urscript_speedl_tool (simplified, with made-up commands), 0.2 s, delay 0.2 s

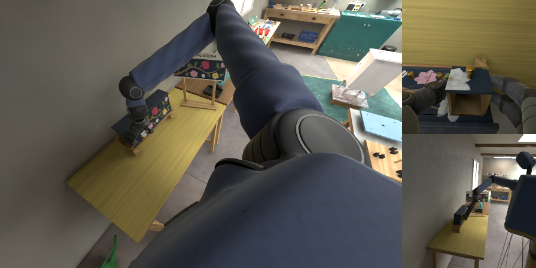R -364 634 472, -36 91 19, -49 -2 -87, 65, tips 0 -44 177, 15 44 178, -15 44 178. Base. Camera 860, 0 80 60, 100 0 0

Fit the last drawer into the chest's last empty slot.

speedl(in_tool([-0.045, 0.000, 0.021, 0.00, 0.00, 0.00]), a=5)
rq_move(171)
set_thumb([0.000, 0.000, 0.000])
set_index([0.000, 0.000, 0.000])
set_middle([0.000, 0.000, 0.000])
set_base([0.000, 0.000, 0.00])
